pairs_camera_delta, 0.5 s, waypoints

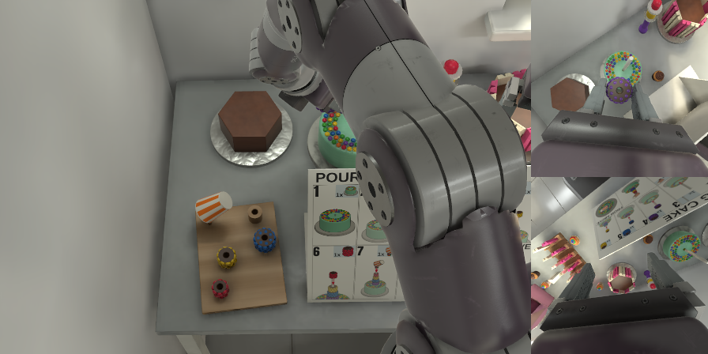R 365 -58 815, 4 49 87, -95 -26 19, 94. L 99 -134 969, 38 10 92, 71 61 -36, 45. Base. Camera 1004, -3 -48 -87

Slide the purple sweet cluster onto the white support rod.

R: position x=+0 y=+0 z=+0 | L: position x=+59 y=-39 z=+3 rotation rx=+0.5 ry=+0.0 rz=+0.0 grip=-1 | base forward=+0 left=+0 turn_left=+0.0
